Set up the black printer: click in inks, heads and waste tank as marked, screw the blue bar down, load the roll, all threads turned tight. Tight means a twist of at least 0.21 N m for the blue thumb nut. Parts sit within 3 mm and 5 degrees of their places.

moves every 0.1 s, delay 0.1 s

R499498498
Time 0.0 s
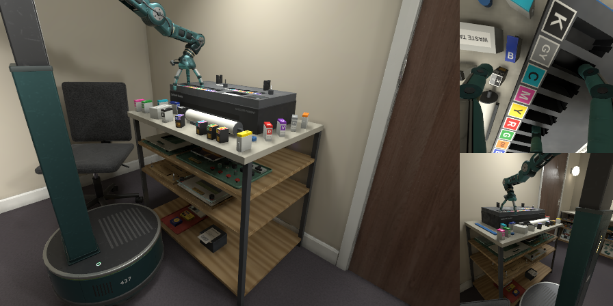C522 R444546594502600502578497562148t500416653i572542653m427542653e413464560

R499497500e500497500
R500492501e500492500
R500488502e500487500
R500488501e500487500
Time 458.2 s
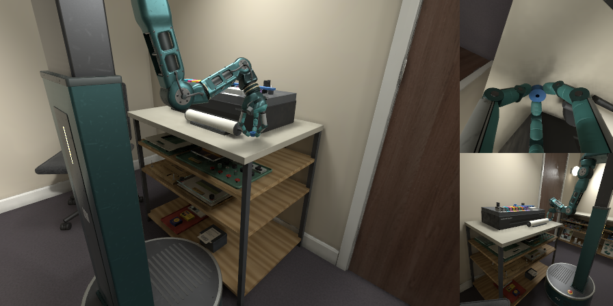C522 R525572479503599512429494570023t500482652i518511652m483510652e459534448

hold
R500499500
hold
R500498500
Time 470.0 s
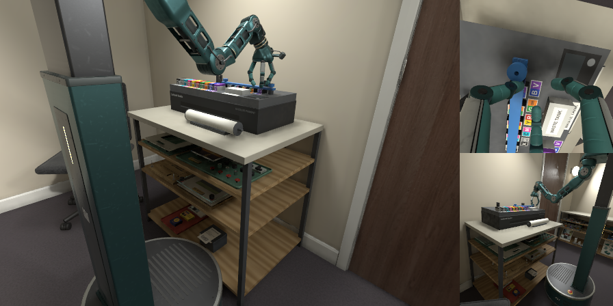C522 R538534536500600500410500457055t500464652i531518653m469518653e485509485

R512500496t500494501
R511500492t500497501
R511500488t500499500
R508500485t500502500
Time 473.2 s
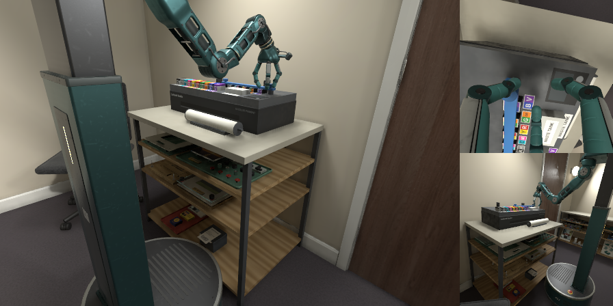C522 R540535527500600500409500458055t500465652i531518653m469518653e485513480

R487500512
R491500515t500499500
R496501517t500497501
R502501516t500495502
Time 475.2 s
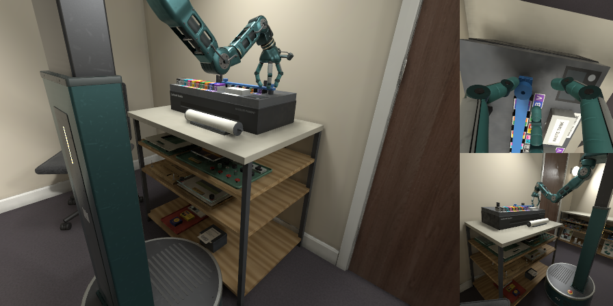C522 R544535531500600501410501457059t500459654i531518653m469518653e488510482

R492500490t500509498
R489500494t500508498
R487500499
R486500503
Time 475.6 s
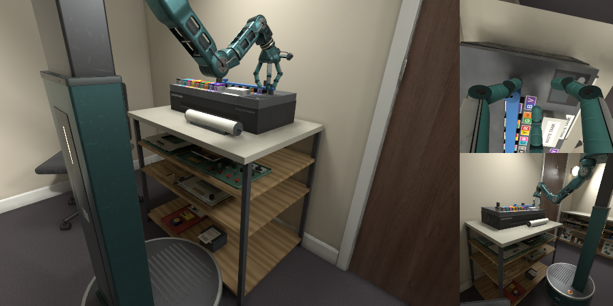C522 R541535527500600500409500458054t500466652i531518653m469518653e486513480

R486500507
R487500511t500500501
R490500515t500497501
R493500516t500495502
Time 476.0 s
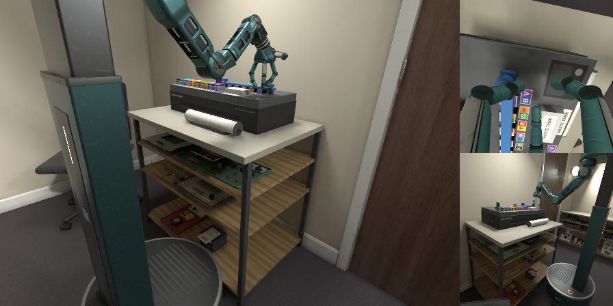C522 R536535530500600500409500458051t500470651i531518653m469518653e483513482

R497500511t500494501
Rt500495501
Rt500495501
Rt500495501
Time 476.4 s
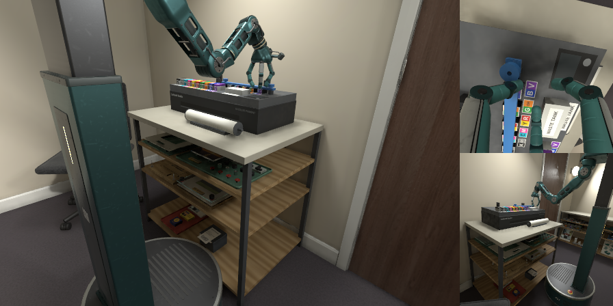C522 R535535533500600500410500457054t500467652i531518653m469518653e483512483

Rt500495501
R503500501t500495501
R505500503
R506500505t500494501
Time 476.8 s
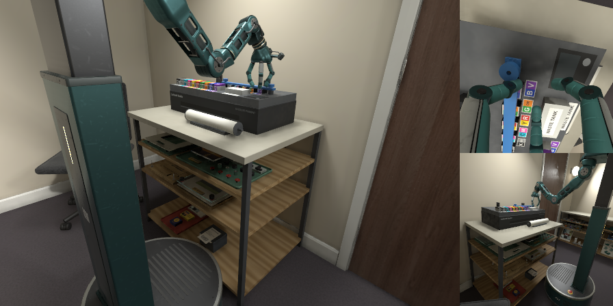C522 R535535534500600500410500457054t500466652i531518653m469518653e483512483

R506500505
R507500504
R507500503t500494501
R508501502
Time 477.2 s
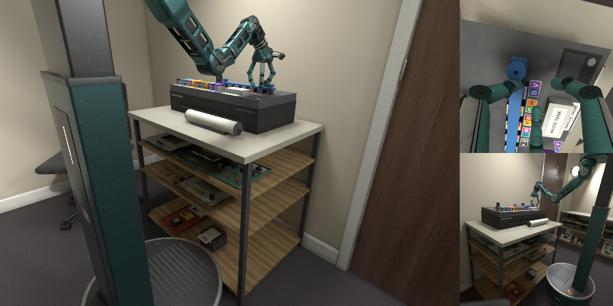C522 R537535536500600500410500457056t500464652i531518653m469518653e484510485

R507501502
R507500501
R507500499
R507500497t500499500
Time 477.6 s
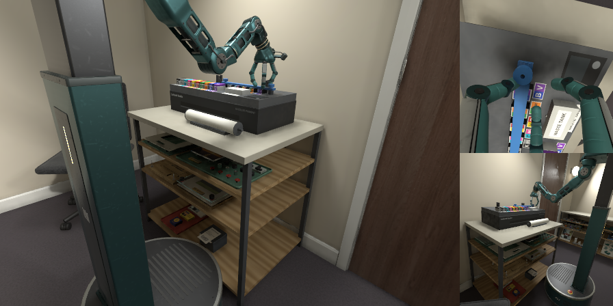C522 R539535536500600500410500457058t500460653i531518653m469518653e486509485

R506500496t500501500
R505500495t500502500
R505500494t500503500
R505500493t500504499
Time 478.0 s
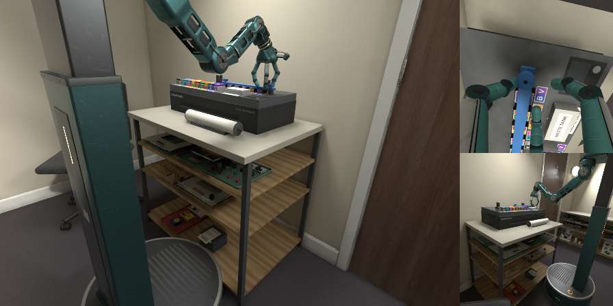C522 R541535536500600501410500457059t500459653i531518653m469518653e487509484

R505500492t500506499
R503500492t500507499
R502500492t500508499
R501500491t500509498
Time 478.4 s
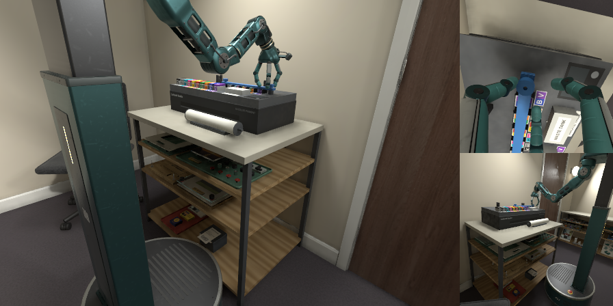C522 R543535534500600501410501457059t500459653i531518653m469518653e487509483

R500500491
R499500492t500510498
R498500493t500511498
R496500493t500510498
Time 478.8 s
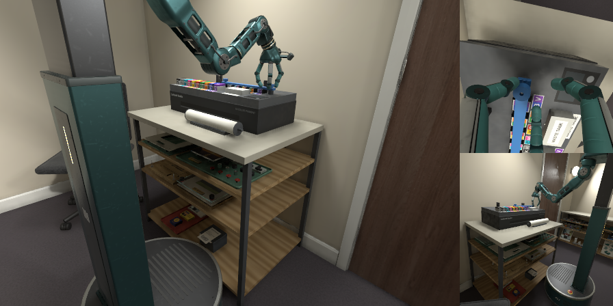C522 R545535531500600500410501457058t500461653i531518653m469518653e488510482

R495500493t500510497
R495500494
R494500496
R493500497
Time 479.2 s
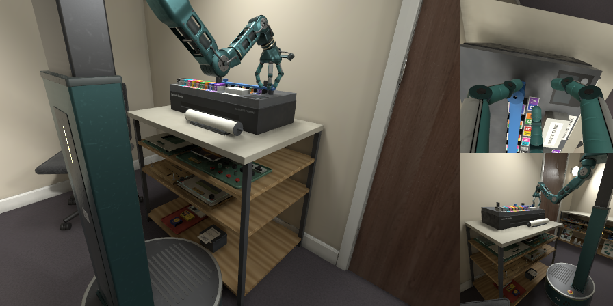C522 R544535528500600500409500458053t500467651i531518653m469518653e487512480

R492500498t500502500
R493500499t500500501
R493500501t500498501
R493500502t500497501
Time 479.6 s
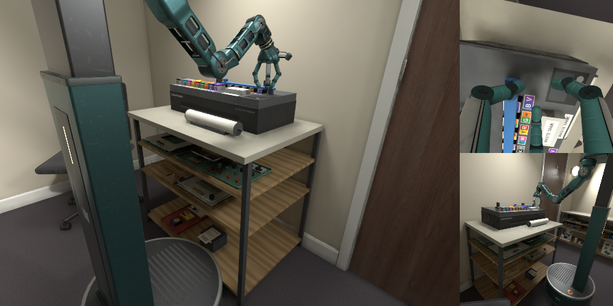C522 R541535527500600500409500458052t500470651i531518653m469518653e486513480

R493501503t500496501
R493501503t500496501
R493501505t500496501
R494501507t500496501
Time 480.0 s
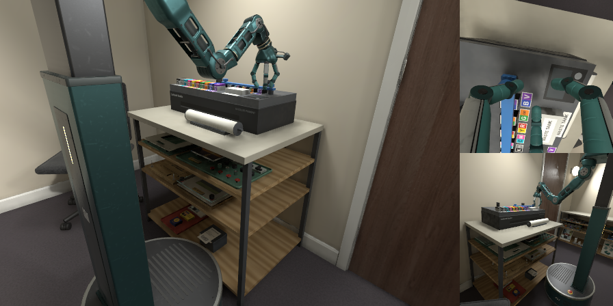C522 R539535527500600500409501458054t500467652i531518653m469518653e484514480

R495501508t500495501
R495501509
R495501510t500494501
R496501511t500492501
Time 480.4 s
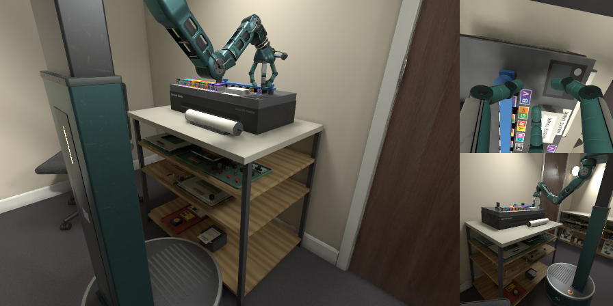C522 R537535528500600500409500458053t500468652i531518653m469518653e483514481

R497501511
R499501509t500491502
R500501508t500490502
R501501506t500490502
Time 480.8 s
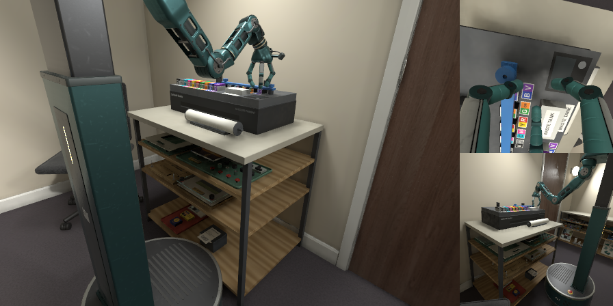C522 R535535532500600500410500457054t500466652i531518653m469518653e483513482

R502501504
R502501502t500492502
hold
hold
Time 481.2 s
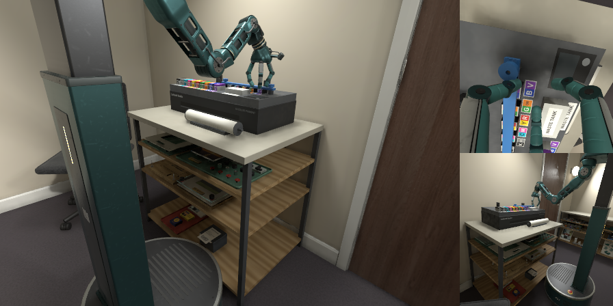C522 R534535533500600500410500457056t500463653i531518653m469518653e483513483

R500501501t500493501
R499501503
R503501510
R509500515t500497500
R513500513t500501500
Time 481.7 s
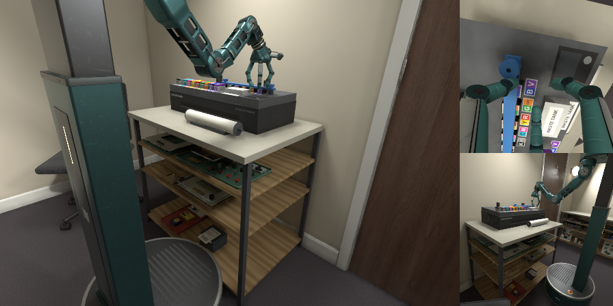C522 R535535535500600500410500457060t500457654i531518653m469518653e483511485

R515500508t500505499
R518499500500500500500t500506499
R518499494i497498500m503498500
R514500494t500507500i492496500m508496500
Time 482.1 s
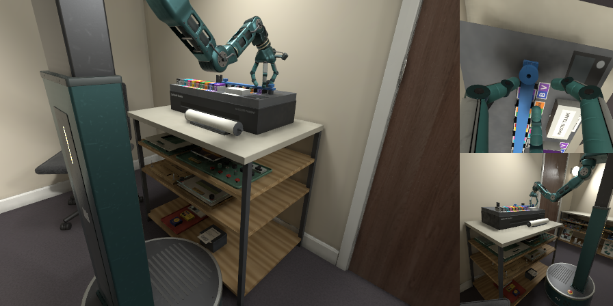C522 R543535537500600500410500457056t500462653i531518653m469518653e487507486

R510500496t500512500i495497500m505497500
R508500499i495497500m505497500
R508500499t500501500i498499500m502499500
R508501498t500506497i489494496m511494496
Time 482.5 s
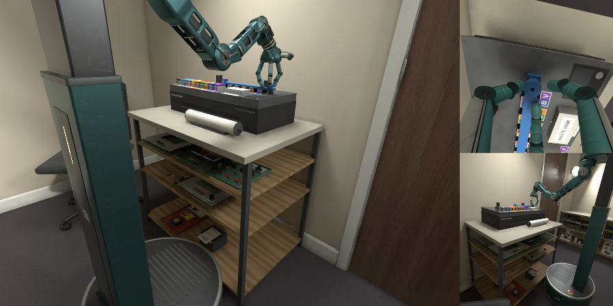C522 R546535536500600500410500457040t500472653i525514653m475514653e490506485

R508500498t500518492i476486488m524486488
Rt500525488i470483481m530483481
Rt500516493i480488488m520489488
Rt500508497i488493494m512493494
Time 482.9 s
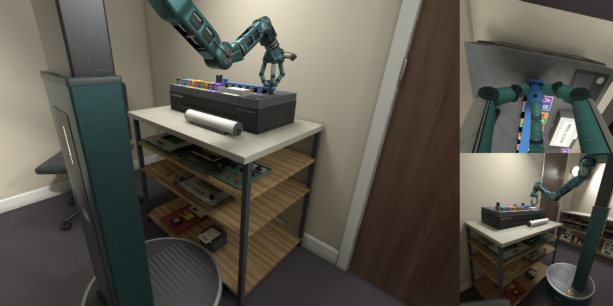C522 R548535535500600500410499457021t500479650i516509649m485509649e491505485

Rt500515492i479488487m521488487
Rt500525486i469482476m531482477
Rt500526485i468482475m532482475
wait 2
R502499501500509500500
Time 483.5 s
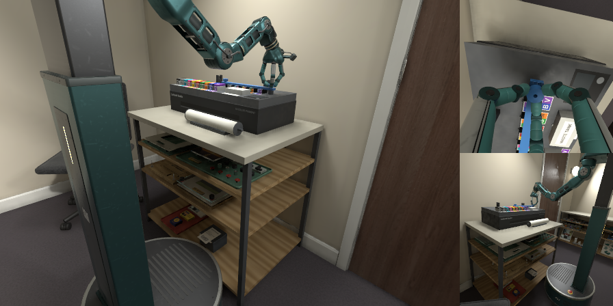C522 R548535535500600500410500457020t500480650i515509649m485509649e491505485

R502499501500518500500
R501499501500522499500
R501499500500522499500
R502499500500523500500
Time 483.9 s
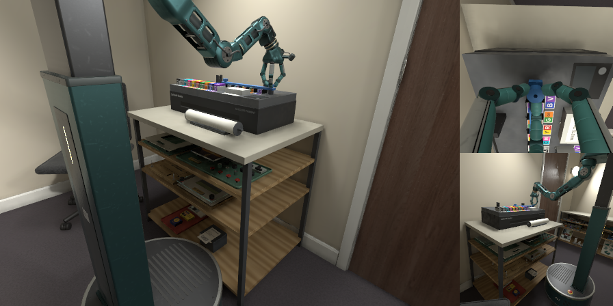C522 R548535536500600500401500483020t500480650i515509649m485509649e490503488

R502499500500523500500
R502499500500523499500
R502499500500523499500
R502499500500524500500
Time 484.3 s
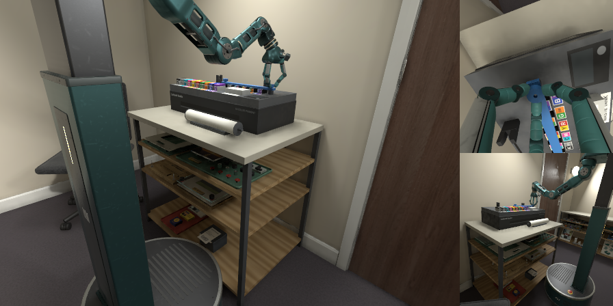C522 R548535536500600500401500514020t500480650i515509649m485509649e490500491

R502499500500524500500
R502499500500524500500
R501499499500523499500
R501499499500518499500
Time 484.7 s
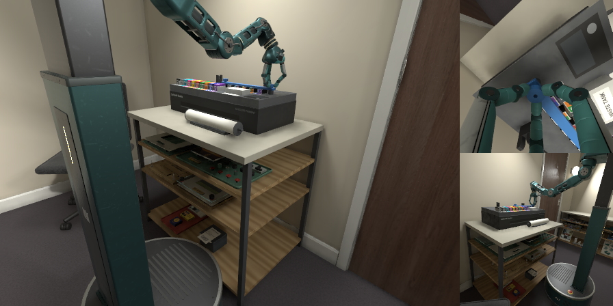C522 R548535536499600500409499541020t500480650i515509649m485509649e492494495

R502499499500512500500
R501499499500510500500
R501499499500509500500
R501499499500509500500
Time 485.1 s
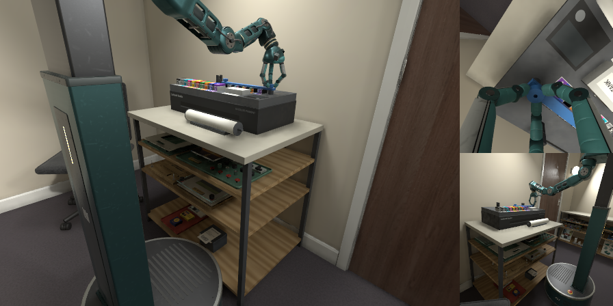C522 R548535536500600500417500555020t500480650i515509649m485509649e492491496

R501499499500509500500i468483475m532483476
R501499499500509500500i468483475m532483476
R501499499500509500500i468483475m532483475
R501499499500510500500i468483475m532483475
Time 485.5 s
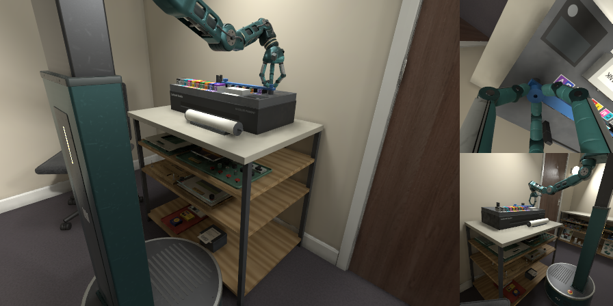C522 R548535536500600500423500563020t500480650i515509649m485509649e493489497

R501499499500510500500i468483475m532483475
R501499499500509500500i468483475m532483475
R501499499500509500500i468483475m532483475
R501499499500509500500i468483475m532483475
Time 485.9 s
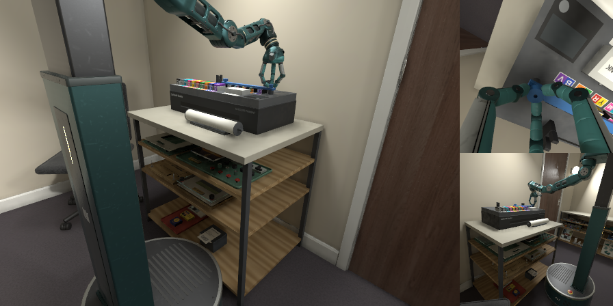C522 R548535536500600500430500571020t500480650i515509649m485509649e494486498

R501499499500510500500t500524486i467483475m532483475
R500500500500497500500i467483475m532483475
Ri467483475m532483475
Ri467483474m532484475
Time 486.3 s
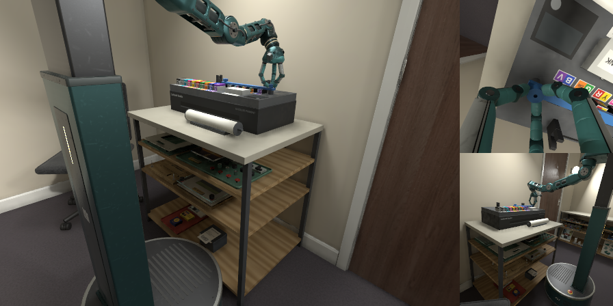C522 R548535536500600500430500572020t500480650i515509649m485509649e494486498

Ri468483475m532484475
Ri468483475m532484475
R500500499500504500500i467483475m532484475
R500500499500507500500i467483475m532484475
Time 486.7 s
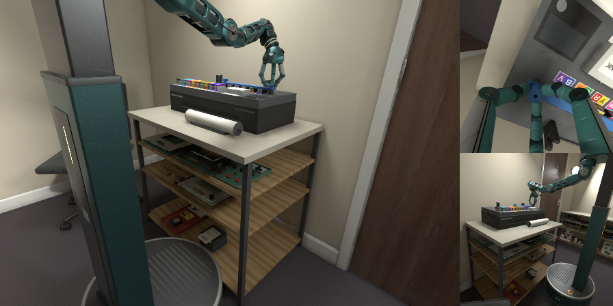C522 R548535536500600500431500572020t500480650i515509649m485509649e494486498

R501500499500510500500i467484475m532484475
R501500500500511500500i467484475m532484475
R500500500500510500500i467484474m532484475
R500500499500507500500i467484474m532484475
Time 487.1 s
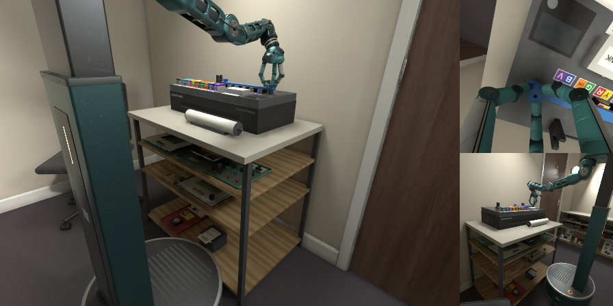C522 R548535536500600500440500580021t500479650i515509649m485509649e496481500

R500500499500505500500i467484474m532484475
R500500498500505500500t500526485i467484475m530485477
R500500497500505500500t500527485i468484475m529486478
R500500497500505501500i468484475m529486478
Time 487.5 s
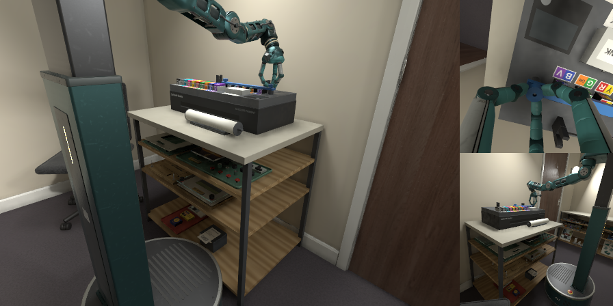C522 R548535537500600500444500583020t500478650i515509649m487508649e496479500

R500500497500506501500i468483475m529486478
R500500497500508501500i468483475m529486478
R500500497500508500500i468483475m529486478
R500500497500506500500i468483475m529486478
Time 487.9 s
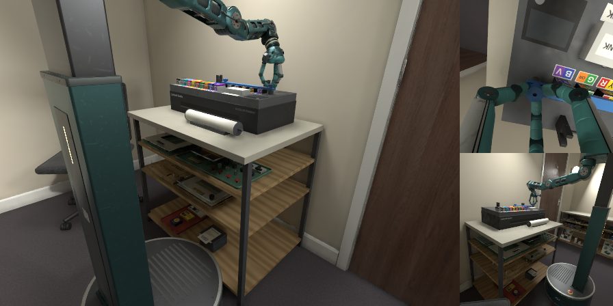C522 R549535537500600500452500587020t500478650i515509649m487507648e497474501

Ri468483475m528486478
R499500496i468483474m528486478
Ri468482474m528486478
Rm528486478
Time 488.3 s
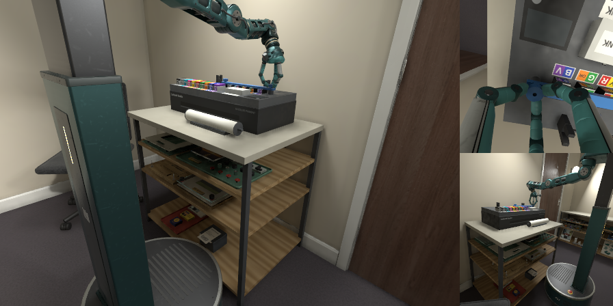C522 R549535537500600500452500588020t500478650i515509649m487507648e497475501

Rm528486478
R500499499500500500500m528486478
Rm528486478
Rm528486479
Rm527486479
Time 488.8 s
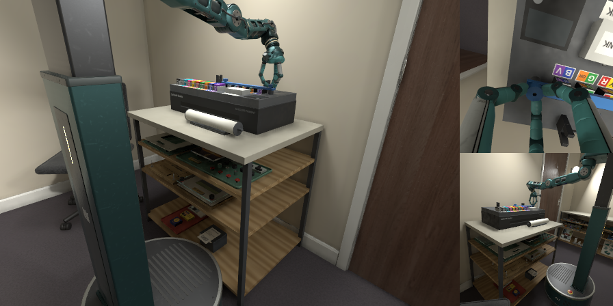C522 R549535537500600500451500587020t500477650i515509649m488507648e497474501

R500500499500500500500m527486479
Rm527486479
Rm527486479
Rt500528484i469481474m527486479
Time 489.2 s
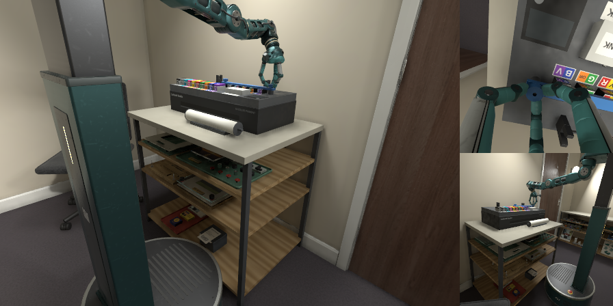C522 R549535537500600500450500586020t500477650i515509649m488507648e497474501

Rt500520490i477486484m520490487
Rt500506498i492495497m506497497
Rt500499500i500500501m499500500
Rt500499500i501500500
Rt500499499i501501499m499501499
Rt500498500i501501499m499501500
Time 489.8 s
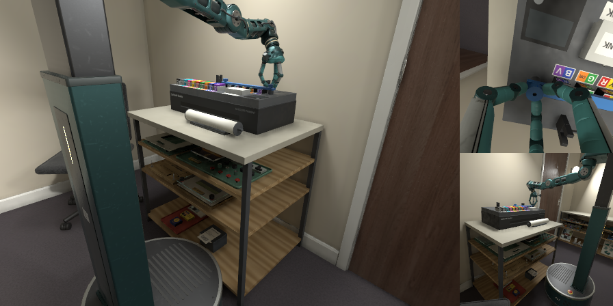C522 R549535537500600500451500587026t500475650i518510650m485509649e497474501

R500500500
Rt500499500m499500500
R500499500t500501500
R500497498500502500500t500502500
R499494497500503501500
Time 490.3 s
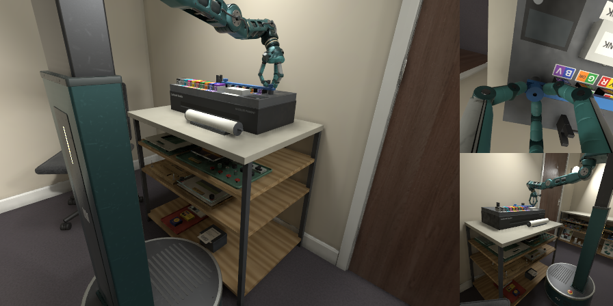C522 R549535537500600500451500587027t500474651i518511650m484509649e497474501

R500488498
R500486499500501500500m502499499
R500490499i502501500m500500499
Rt500498501i505503502m494503502
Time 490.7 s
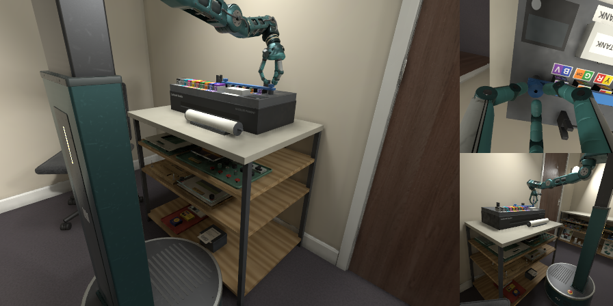C522 R549531536500600500454500589026t500475651i518511650m484509649e498475501

Rt500496501i506503502m492504503
Rt500496501i505503502m493504503
R500499501500498500500t500495501i505503501m494504502
R498496501499492500500t500491501i509505501m491505501
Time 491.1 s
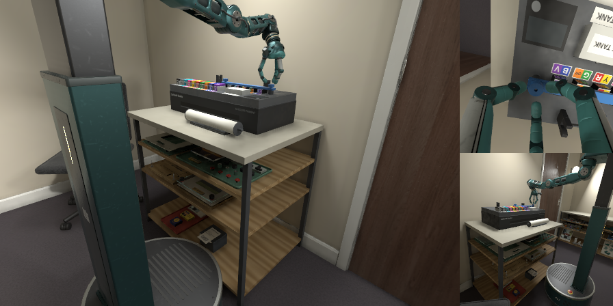C522 R548530536500600500453500589039t500472652i524514652m477513652e497475501

R495494501497484500500t500486501i512507501m487508501
R490496499496477500500t500483500i515509500m484509500
R485500498496473499500t500482500i516509500m484510500
R480502495497473498500t500487500i513507500m487507500
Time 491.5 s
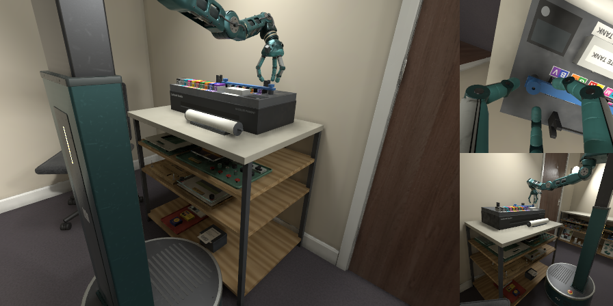C522 R546529536500600496433503574071t500455653i538522653m462522653e492486500

R475501491499475497500
R469501488501477496500
R464502485503477496500
R458504482504476496500
